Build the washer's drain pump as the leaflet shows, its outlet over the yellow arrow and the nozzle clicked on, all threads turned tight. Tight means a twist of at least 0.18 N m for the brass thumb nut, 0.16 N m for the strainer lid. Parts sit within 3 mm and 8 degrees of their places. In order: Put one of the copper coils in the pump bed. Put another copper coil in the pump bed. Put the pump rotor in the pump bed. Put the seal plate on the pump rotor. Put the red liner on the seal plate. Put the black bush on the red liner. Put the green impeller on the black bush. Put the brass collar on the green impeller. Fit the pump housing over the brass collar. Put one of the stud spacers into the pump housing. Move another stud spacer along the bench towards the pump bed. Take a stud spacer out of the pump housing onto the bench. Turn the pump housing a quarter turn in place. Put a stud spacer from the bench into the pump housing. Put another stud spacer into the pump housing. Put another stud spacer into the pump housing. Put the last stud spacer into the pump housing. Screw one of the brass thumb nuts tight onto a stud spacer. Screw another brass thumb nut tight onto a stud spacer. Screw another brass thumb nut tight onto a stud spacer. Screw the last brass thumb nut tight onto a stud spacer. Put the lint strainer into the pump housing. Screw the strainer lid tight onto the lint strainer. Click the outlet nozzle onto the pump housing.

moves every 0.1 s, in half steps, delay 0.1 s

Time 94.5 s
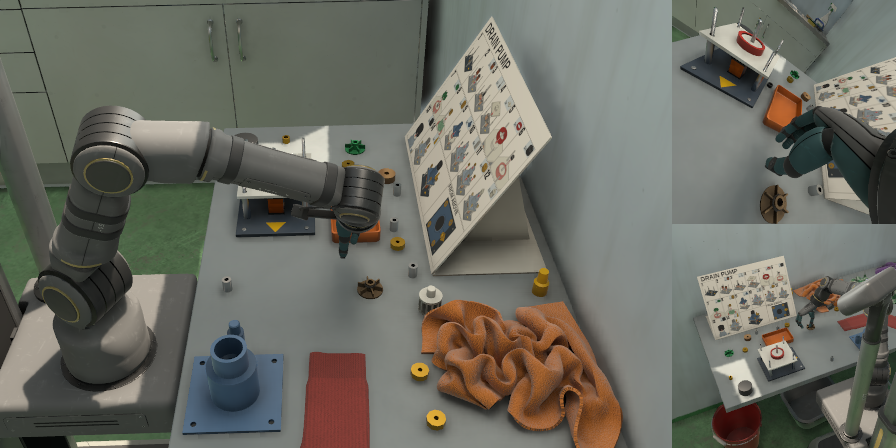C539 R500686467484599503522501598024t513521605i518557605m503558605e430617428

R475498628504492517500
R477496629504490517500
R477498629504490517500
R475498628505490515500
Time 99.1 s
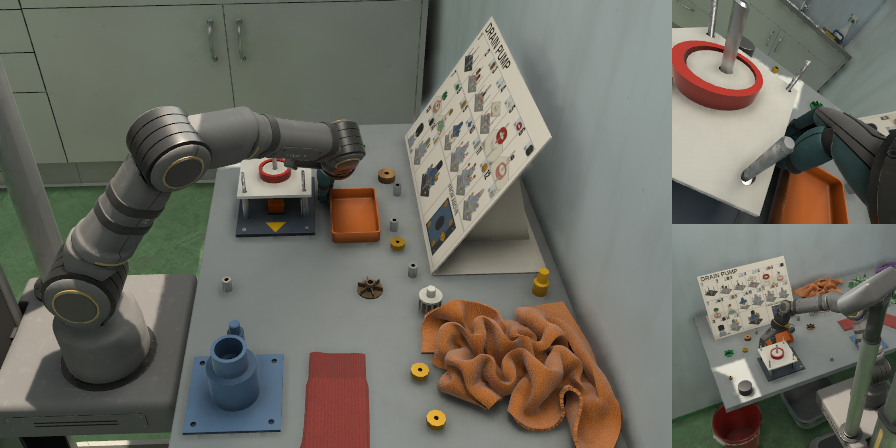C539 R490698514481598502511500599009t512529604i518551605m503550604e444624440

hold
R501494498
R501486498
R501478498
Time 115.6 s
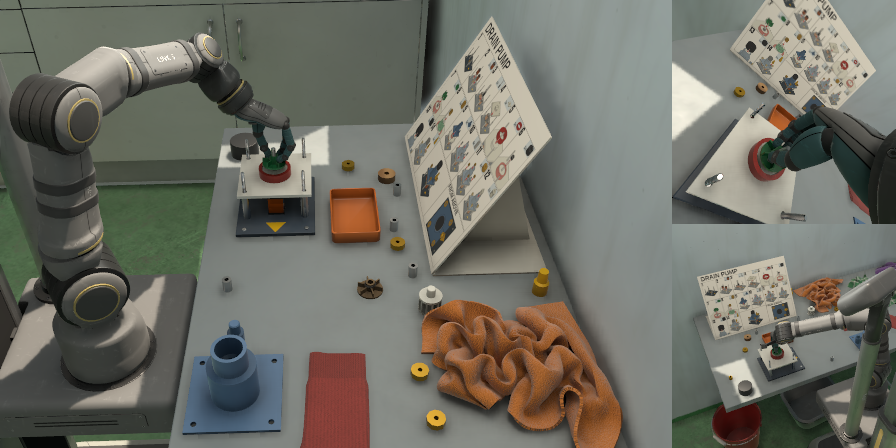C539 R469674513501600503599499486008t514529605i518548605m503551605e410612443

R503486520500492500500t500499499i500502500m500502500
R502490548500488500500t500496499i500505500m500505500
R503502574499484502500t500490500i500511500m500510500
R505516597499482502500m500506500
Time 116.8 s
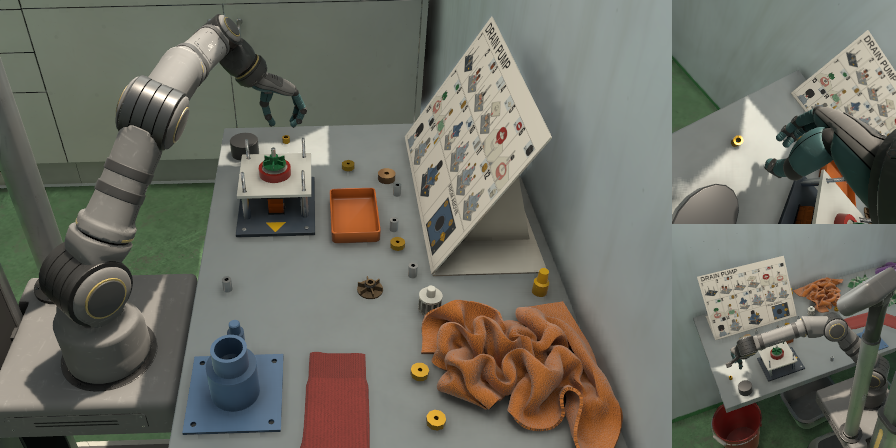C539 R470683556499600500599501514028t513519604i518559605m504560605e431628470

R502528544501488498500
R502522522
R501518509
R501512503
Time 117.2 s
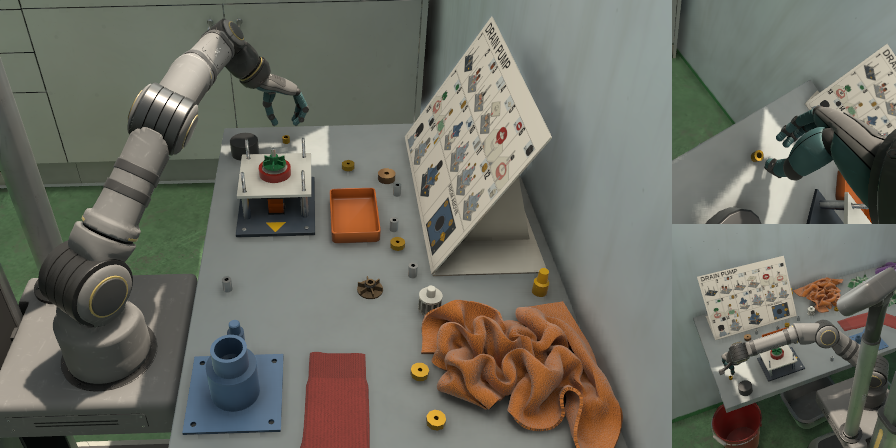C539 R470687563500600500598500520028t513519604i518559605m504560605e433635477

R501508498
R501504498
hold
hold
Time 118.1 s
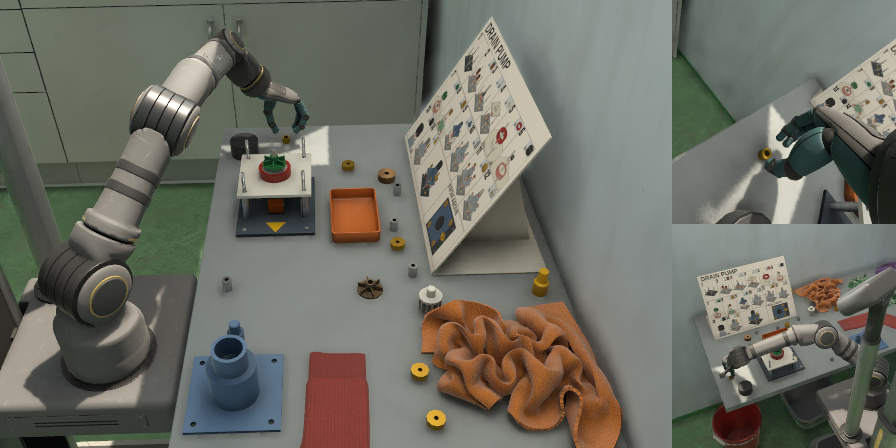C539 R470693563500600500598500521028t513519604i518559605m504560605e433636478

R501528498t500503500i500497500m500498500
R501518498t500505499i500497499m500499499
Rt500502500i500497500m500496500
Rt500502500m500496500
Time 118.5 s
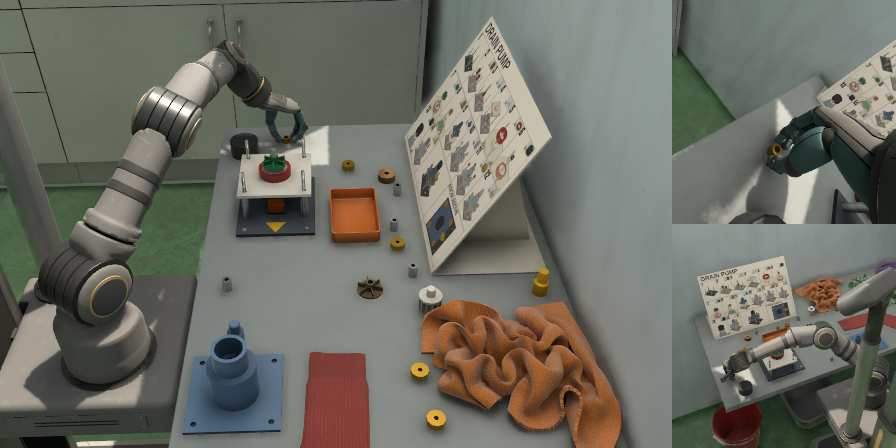C539 R470698563500600500598500521019t513524604i518555605m504556605e433637478

Rt500502501i500497501m500496501
Rt500503500i500497500m500496500
Rt500504500
Rt500503499i500496499m500499499
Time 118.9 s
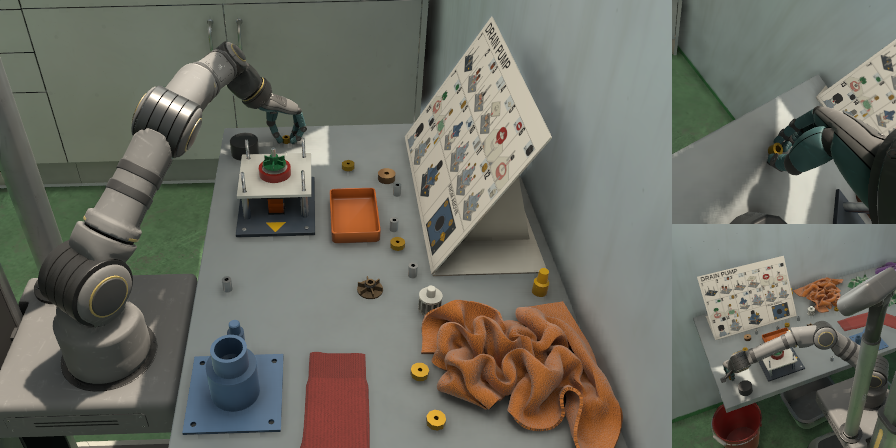C539 R470698563501600500598499521012t513526604i518552606m504551605e434637478

Rt501506498i499494498m500499499
Rt501510497i499492497m500498499
hold
R501492498499498502500i500492497
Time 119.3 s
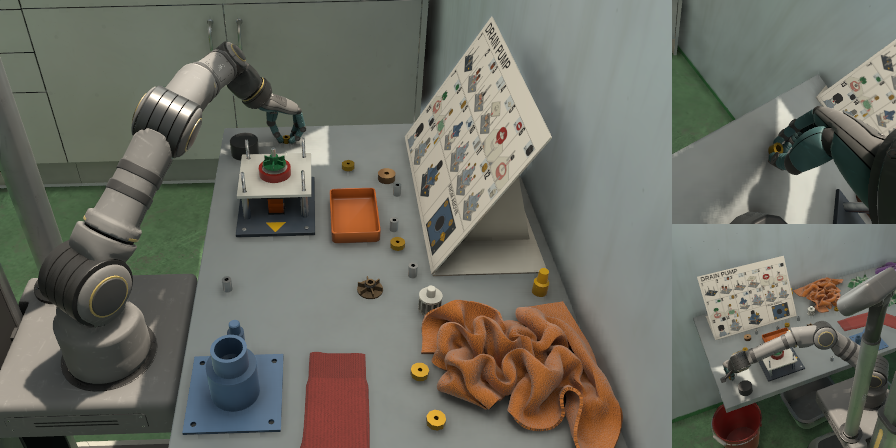C539 R470698563500600500598499521009t513528604i518551605m504549604e434637478

R500480496500496500500
R501466486500490500500
R500458472500482500500
R501448449500472500500
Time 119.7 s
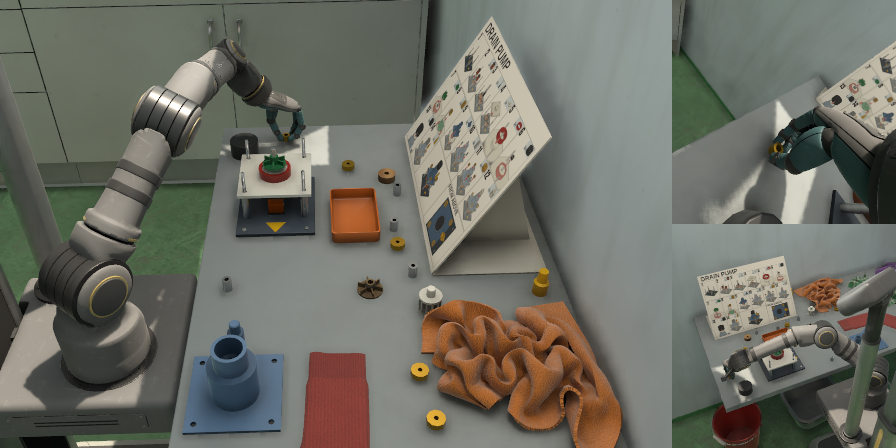C539 R470696563500600500597500523008t512528604i519550605m504548604e433636477

R500440425500466500500
R498434407500462500500
R498436402499460502500e468428386
R498438402499458502500e455438392
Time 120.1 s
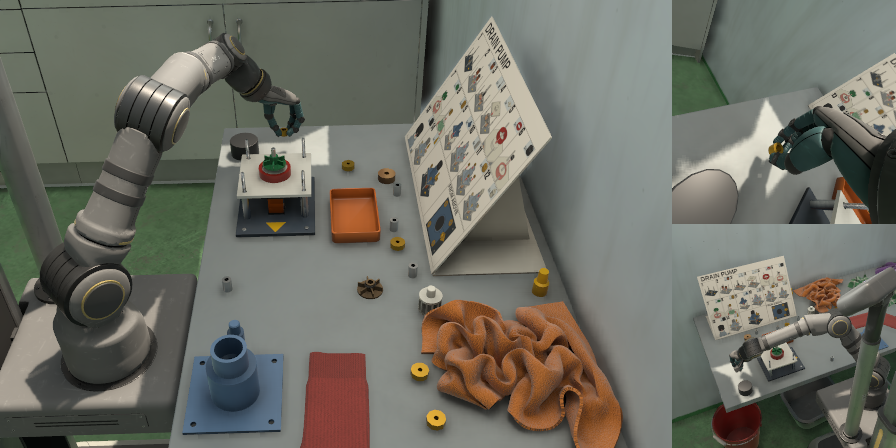C539 R470687552501600500592499540008t512528604i519550605m504548604e432624463

R499440405499456502500
R499440405500456500500t503509497m500499499
R498442407500456500500
R499442405498456499500
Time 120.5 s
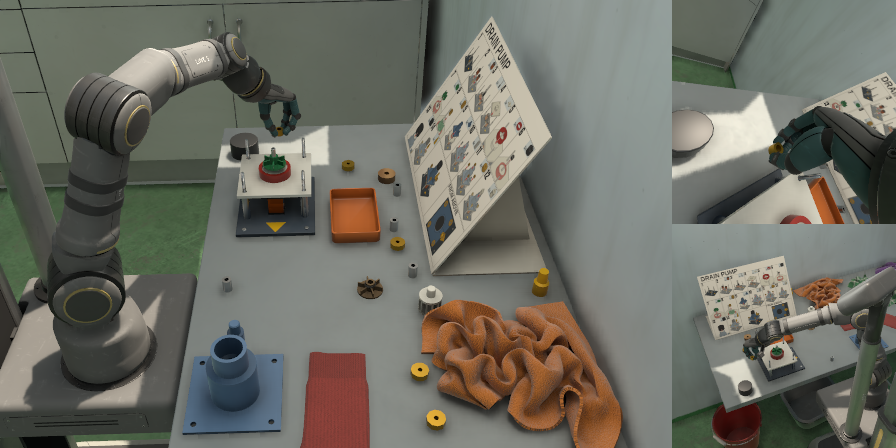C539 R469676536500600500579500562008t512529604i519550605m504548604e422615446

R501440401497458501500
R500442408500460500500
R499450420502462501500
R498466439504466501500
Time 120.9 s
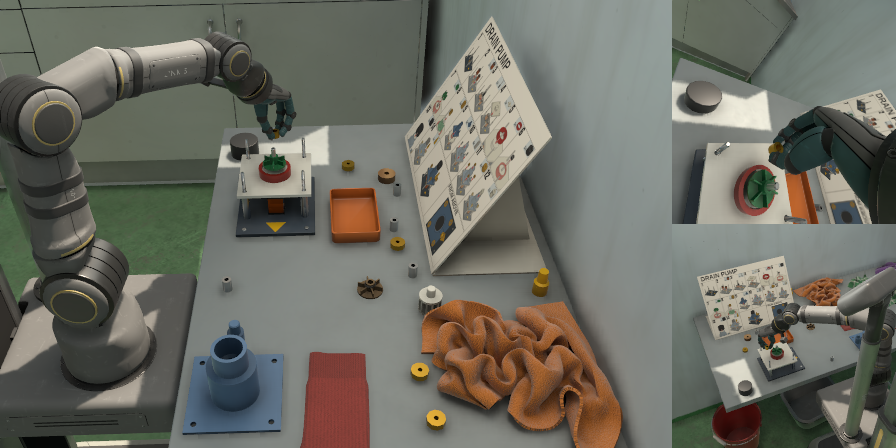C539 R469667520500600499562501579008t513529604i519551605m504547603e401612441

R501484460502474501500
R501500477501484503500
R500510489499492502500
R501512496
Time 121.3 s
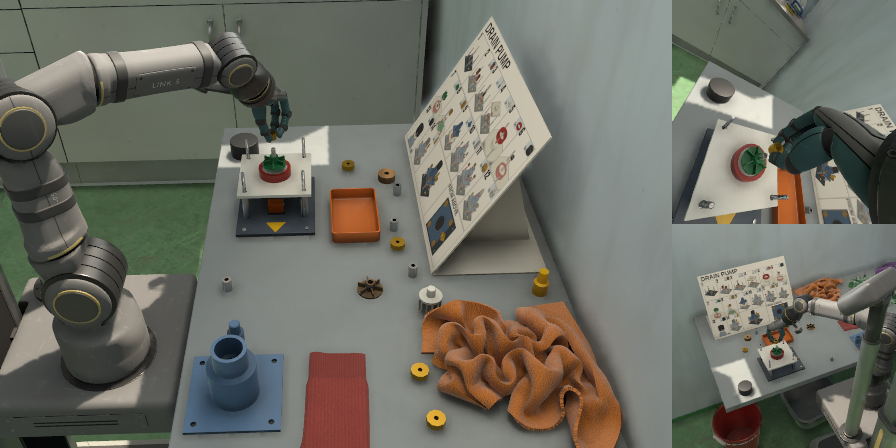C539 R469664512500600500548499588008t513529604i519551605m504547603e397612439

R503508499
R503506499
hold
hold
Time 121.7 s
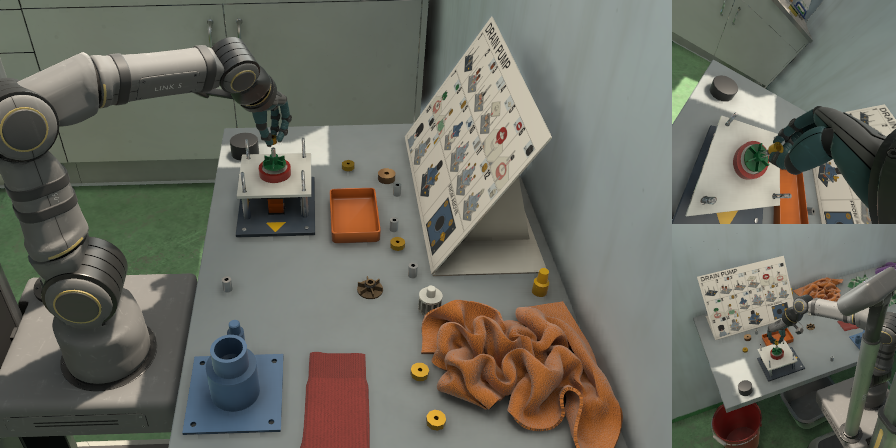C539 R469665511500600500547500588008t513529604i519551605m504547603e397612439

hold
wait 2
R501502498502500501500
R501504498503500503500
R501506498505500504500
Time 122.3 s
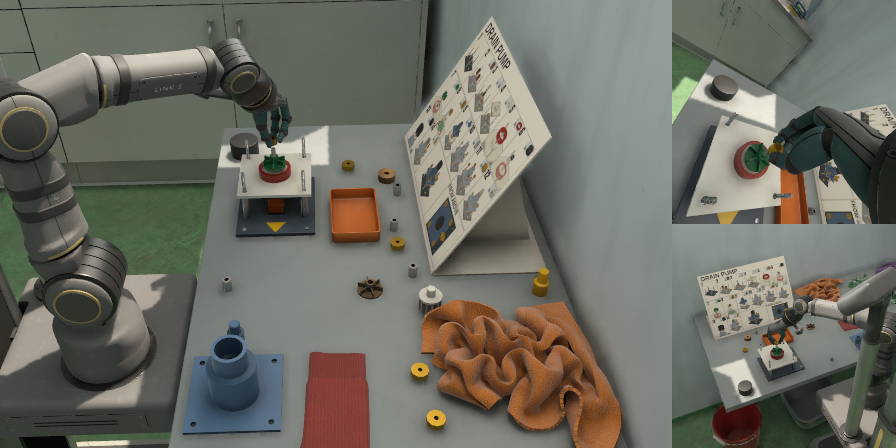C539 R469666511500600500547500588008t513529604i519551605m504547603e397612439

R501506498
R501508498
R501510498502500501500
R501512498t503509497i498491497
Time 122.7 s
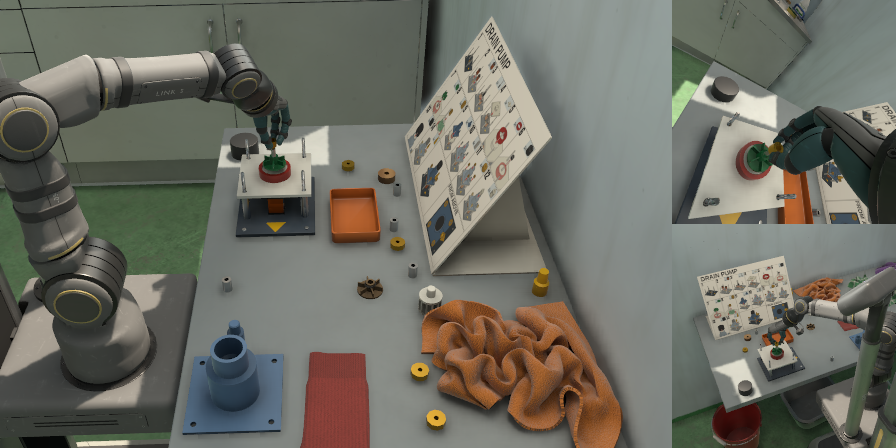C539 R469667511498600502547499588008t513529604i519551605m504547603e398612439

R501512498
R501514498
R501518498
R501518498
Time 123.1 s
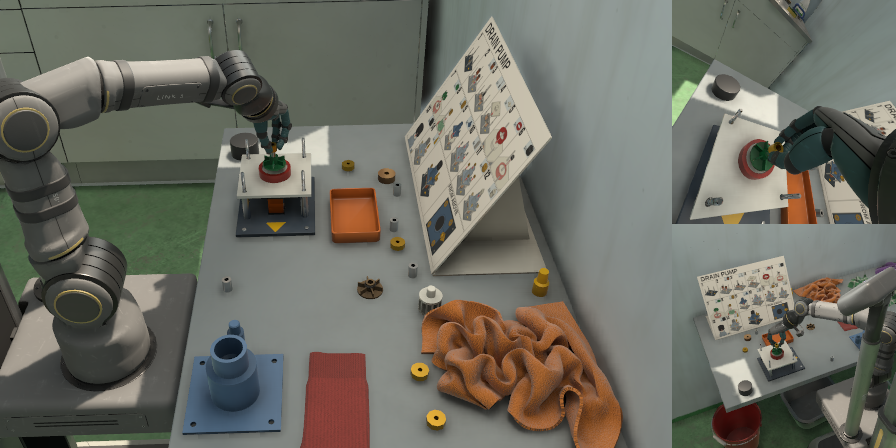C539 R469669511498600503547499588008t514529604i517551605m504547603e398612439

R503516499
hold
hold
R501500498
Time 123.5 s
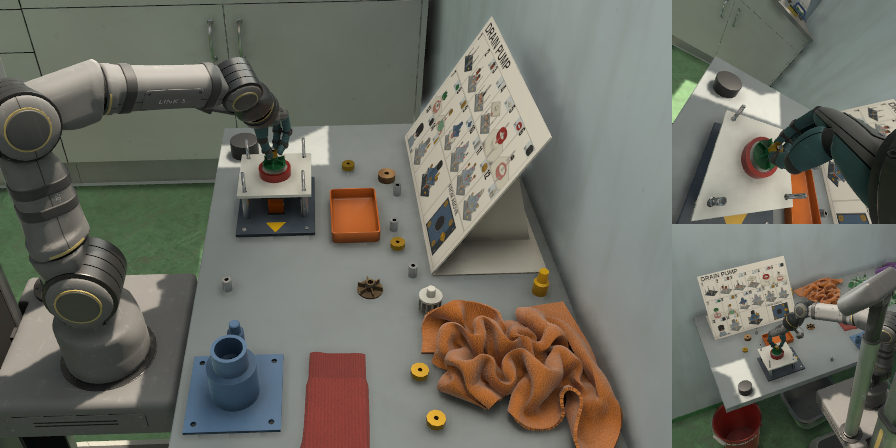C539 R469672511498600503547499588008t514529604i517551605m504547603e398612439

hold
Rt501508498m500500501
hold
Rt500504499i500495499
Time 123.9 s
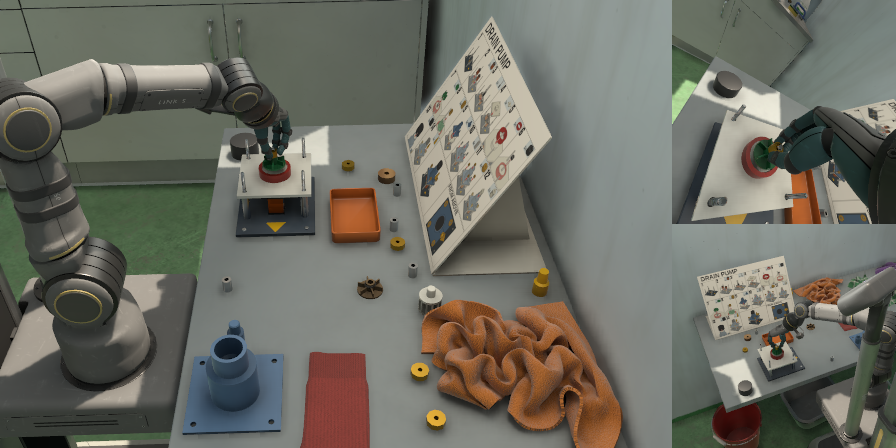C539 R469672511498600503547499588008t514529604i517551605m504548604e398612439

R501496498t500501500i500501500m500500499
R501494498t500499500i500501500m500501499
R503492499t500499500i500502500m500502500
R502484494t500498500i500502500m500503500
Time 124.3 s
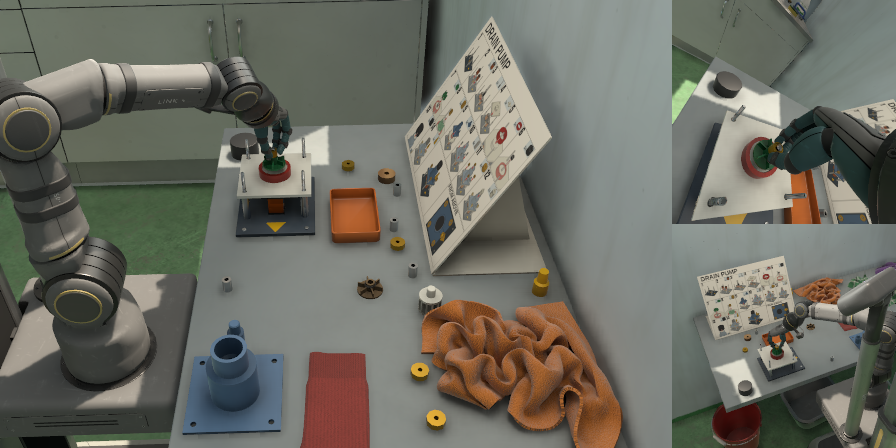C539 R468672511498600503547499588011t513527604i517553606m504548604e398612439

R501468487t501497500i500503500m500503500
R500464485500502500500i500503500m500503500
R501472487t500497500m500504501e497500486
Rm500504501e511498477
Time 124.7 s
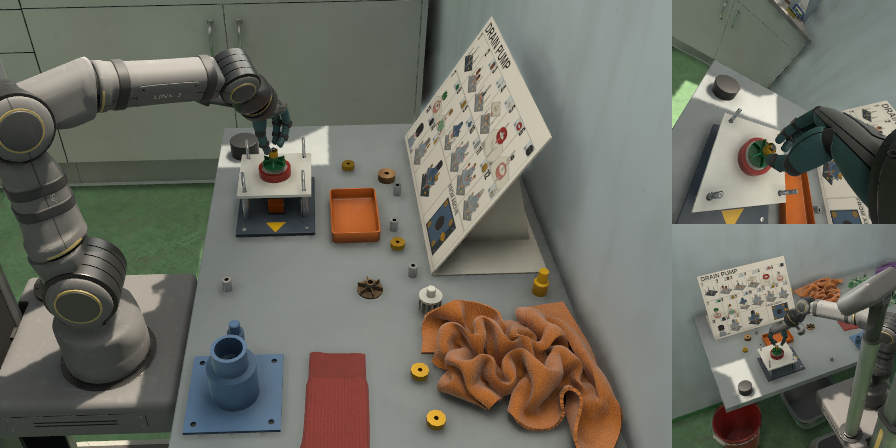C539 R468667510498600503548499588017t514524604i517556606m504552604e397612439

Rt499498500m500504501e519498473
R501500498e520498476
Re520498478
Rt499499500e517498479
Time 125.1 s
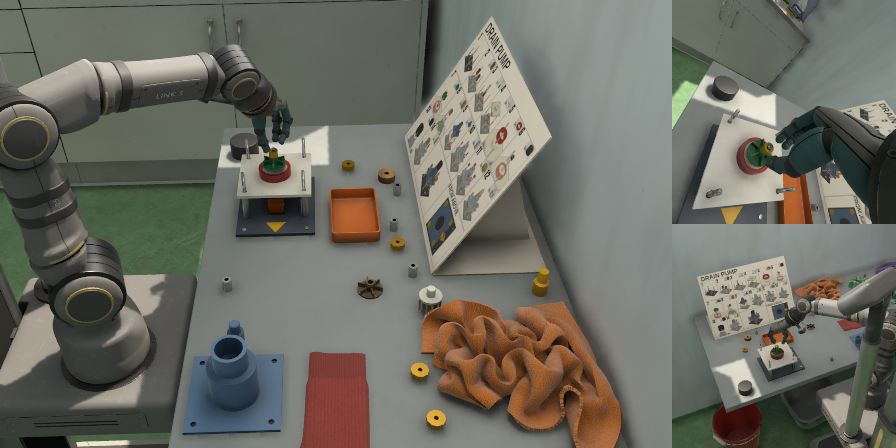C539 R468666509498600503548499588021t513522604i517557606m504556605e399612435

Re519500480
Re519500480
Re519500480
Rm500501500e518500481
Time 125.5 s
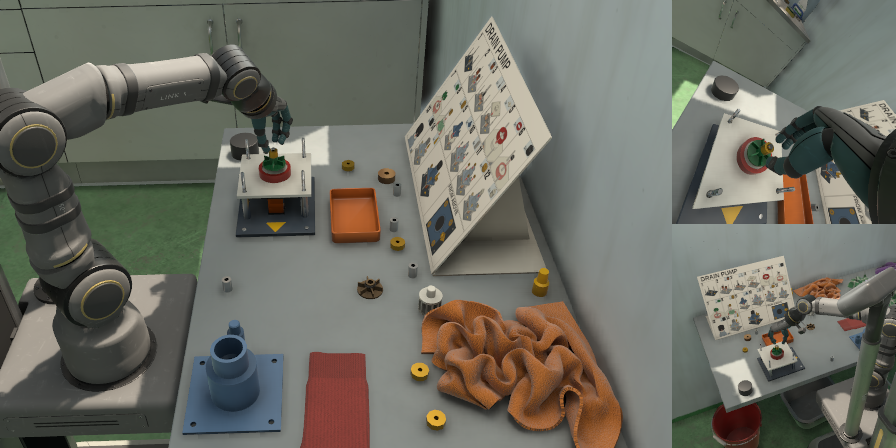C539 R468666509498600503548499588022t513522604i517557606m504556605e402612431

Re518502481
Re521502480
R498494478500504500500t500495500i501506499m500505500
R496486440500512500500t500489500i501511499m500511500
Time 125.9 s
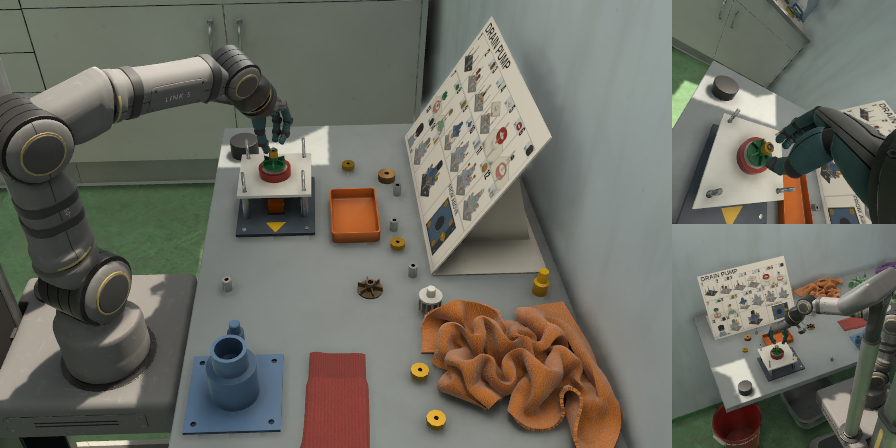C539 R468666509498600503548499588023t513522604i517557606m504558605e405612428

R495484399500520500500t500484500i500516500m500515500e461518420
R492488374498524499500t500484500i500516500m500515500e446528408
R490496363498524499500i500510500m500510500
R490500358498524499500
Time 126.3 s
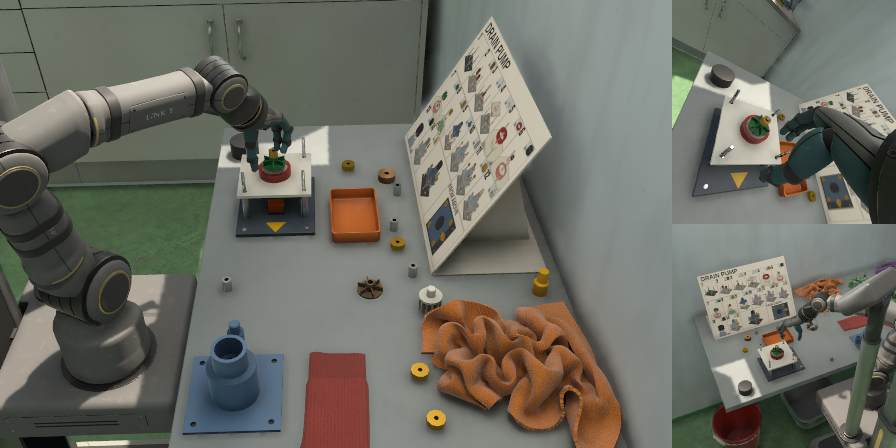C539 R467664493499600503557498582057t513505605i518575605m504574605e400614416

R490502356498526499500
R490502356497526501500
R490502358497526501500
R490502358497526501500e423556465
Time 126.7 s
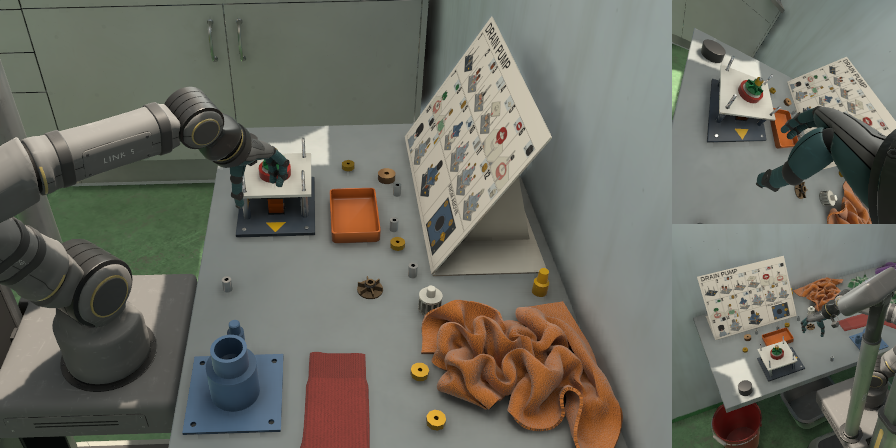C539 R465664469499600503569498573063t513501604i518577605m504577605e387622404

R490502358496526500500e436562462
R490500358496526500500e447568455
R492500357496526500500e455570456
R492500357497526501500e460566465
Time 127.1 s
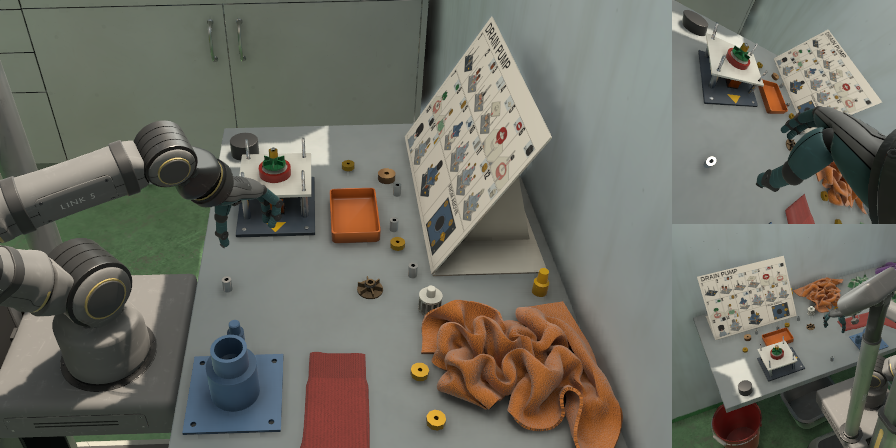C539 R463665446500600502579499562063t513501604i518577605m504577605e376633396

R492502357497526501500e463562474
R490502356497526501500e467558480
R491504361496526500500e470548488
R492506368496522500500
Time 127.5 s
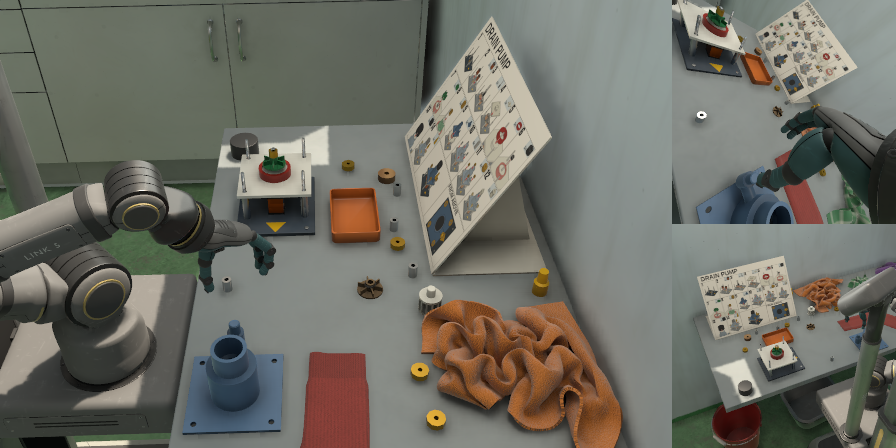C539 R462665422500600502587499549063t513501604i518577605m504577605e369644391

R494510390497520501500e481526499
R496516417498516499500e486526497
R497520447498512499500
R500520474
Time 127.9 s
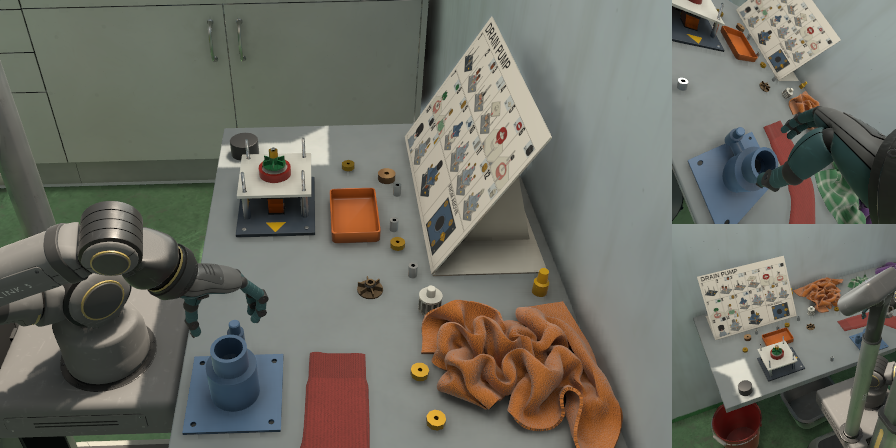C539 R461667404500600501592499539063t513501604i518577605m504577605e366650390

R502514490
R501510498
hold
hold
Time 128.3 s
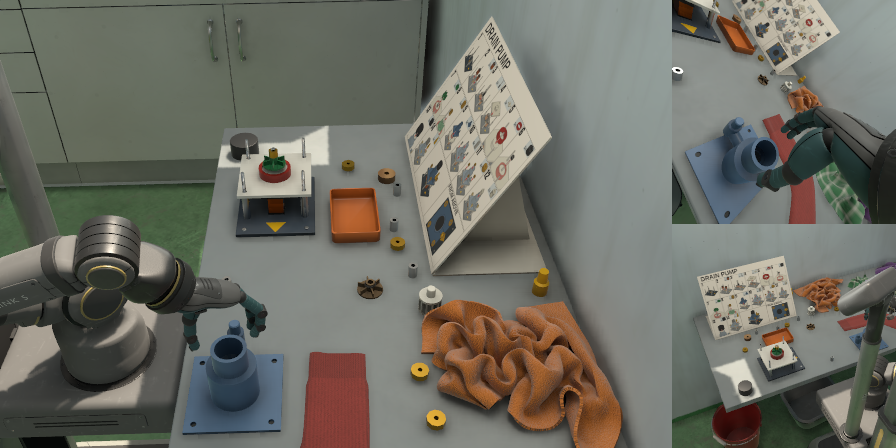C539 R460670402500600500593499538063t513501604i518577605m504577605e365652390

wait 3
R504502501
hold
R504502501
hold
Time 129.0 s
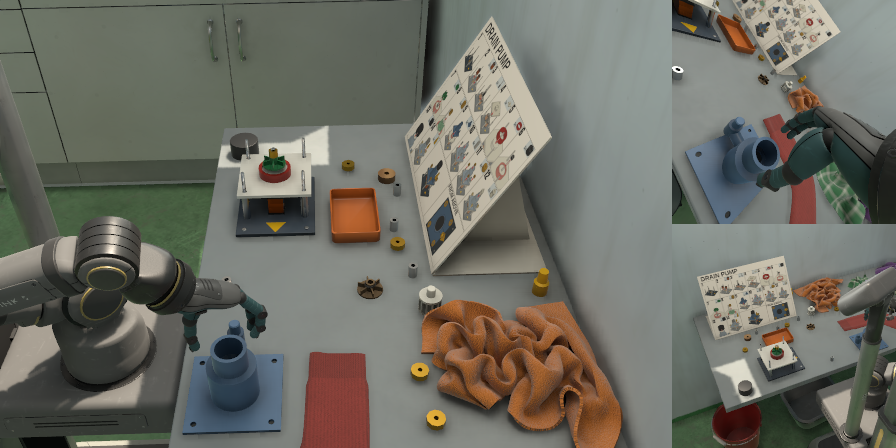C539 R460670402500600500593500538063t513501604i518577605m504577605e364652390

hold
Re505506493
Re510522480
Re516532472
R504508501
R507522505e499508497
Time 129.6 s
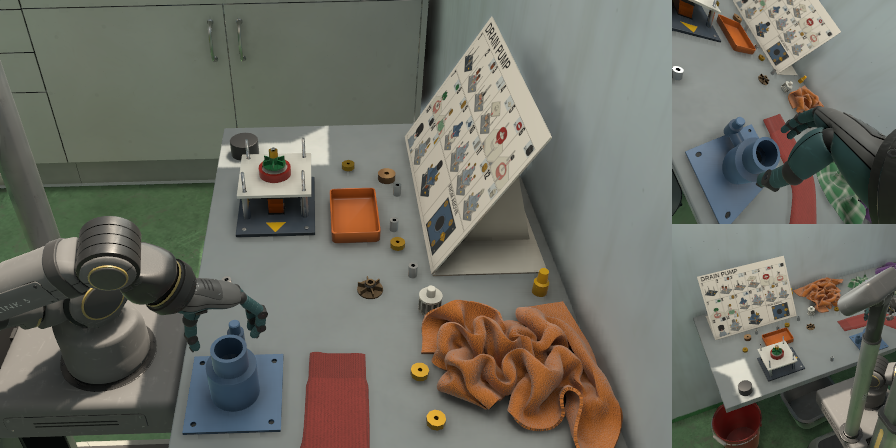C539 R460670402500600500593500538063t513501604i518577605m504577605e366655388

R506532507e494504504
R507538505t500501500i500499500m500499500e497516497
R504536501t500507500i500493500m500494500e502526490
R504532501t500512500i500488500m500488500e499524491
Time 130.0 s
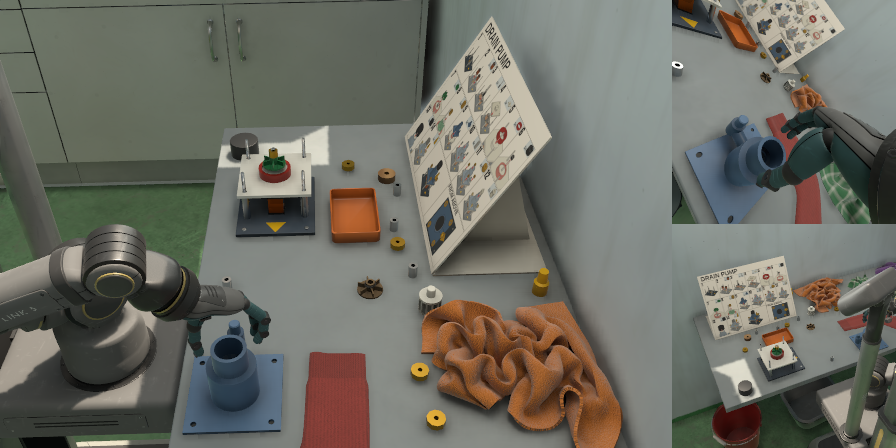C539 R461675403500600500593500538063t513501604i518577605m504577605e365657387

R502522501t500504500i500496500m500495500
R502512501t500507500i500496500m500498500
Rt501514498i500492499m500496499
Rt501521497i500486499m500493499
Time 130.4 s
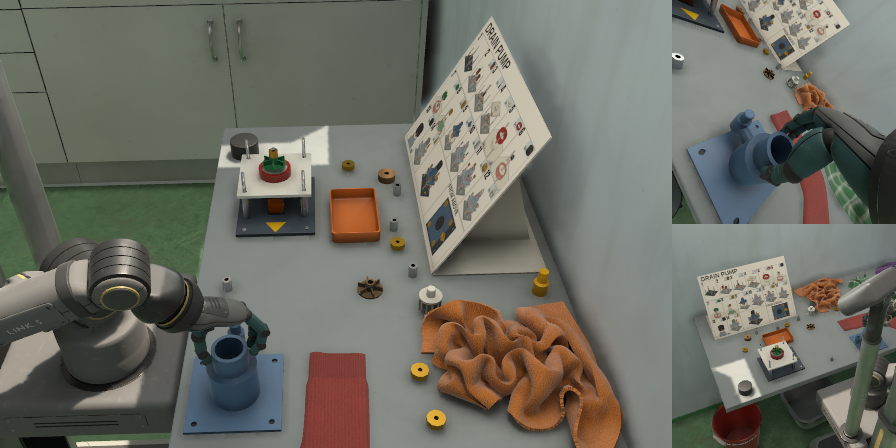C539 R461679403500600500593500538047t513509604i518569605m504569605e365660386

Rt501519497i499487498
Rt501520496i499485498m500492499
Rt502520496
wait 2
R501488503500498500500
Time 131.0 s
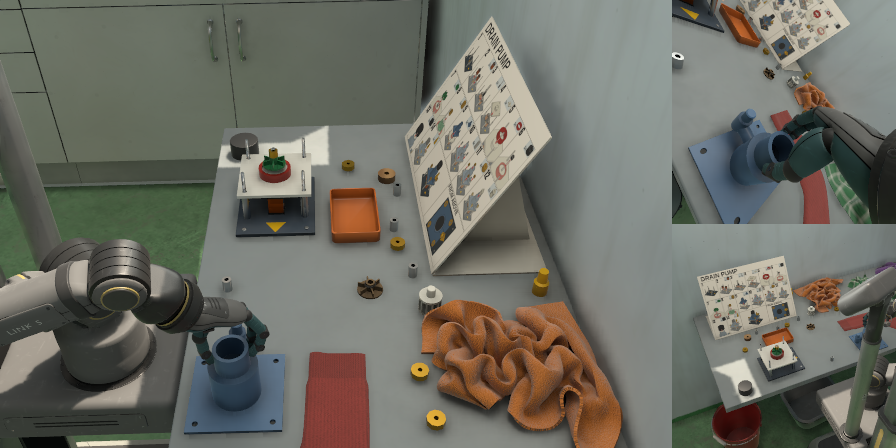C539 R461679403500600500593500538040t513513604i518566605m503566605e365660386

R501476509500494500500e505482504
R502464527500484500500e509460510
R504460549499474502500e514444514
R508458578500466500500e518432520
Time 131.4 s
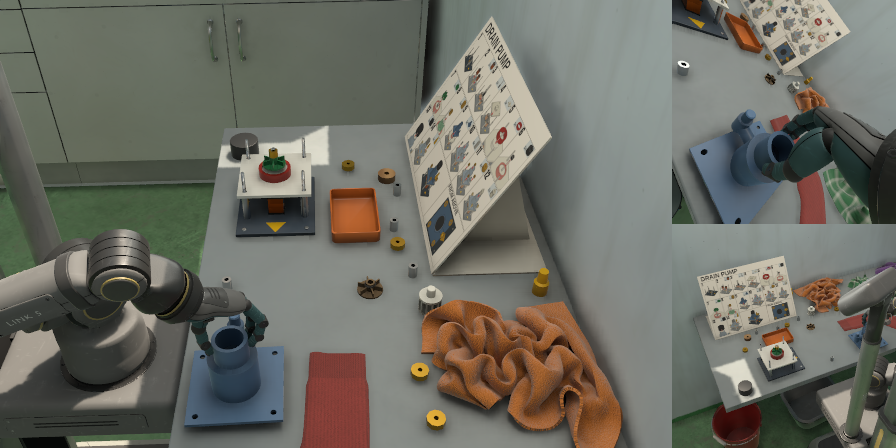C539 R461675406500600500591500543040t513513605i518566605m503566605e366658386

R510458601500462500500
R510458611500460500500
R509458613502456501500
R509460613502454501500
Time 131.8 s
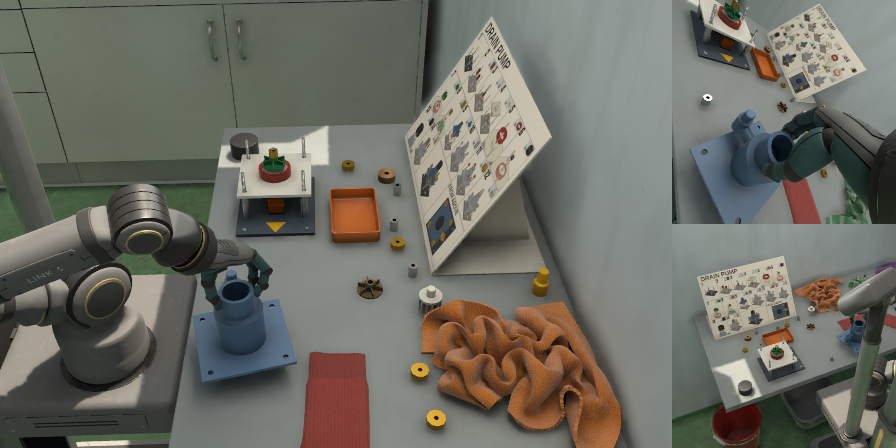C539 R462668422500600499579500561040t513513605i518566605m503566605e370647388

R508462611502454501500
R508462611502454501500e584464484
R508462611502454501500e590462491
R508460611502454501500e595460499
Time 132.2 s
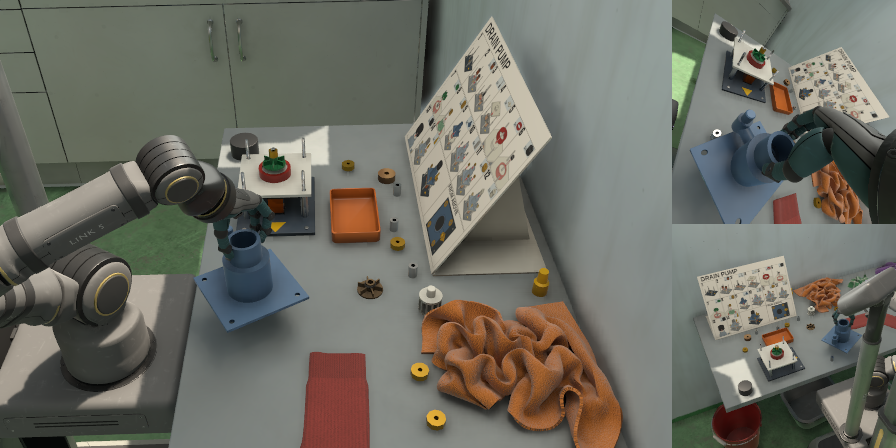C539 R464662441500600500560500580040t513513605i518566605m503566605e383641385

R508462611500454500500t501520496i500487498m501494499e594456512
R508462611501454498500e596454523
R508462609503454499500e594454533
R508460609502454501500e594456544
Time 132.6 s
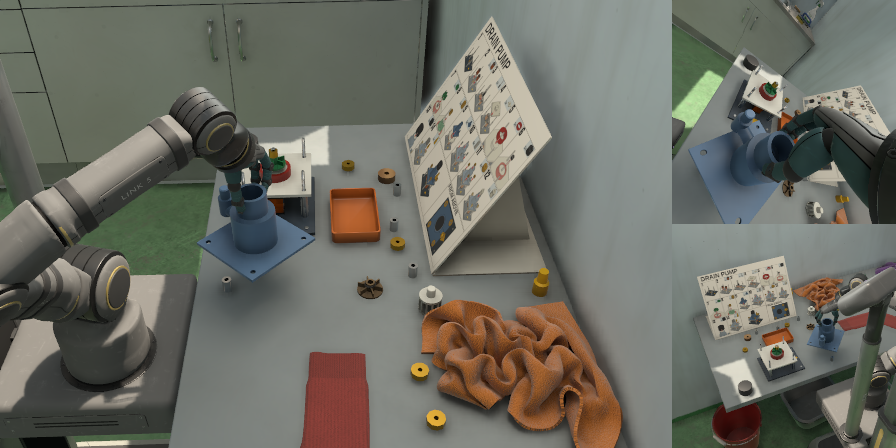C539 R465655460500600499536501593040t513513605i519566606m504567605e399633386

R508462609502454501500
R508462611500454500500
R508462611501454498500
R508460611501454498500
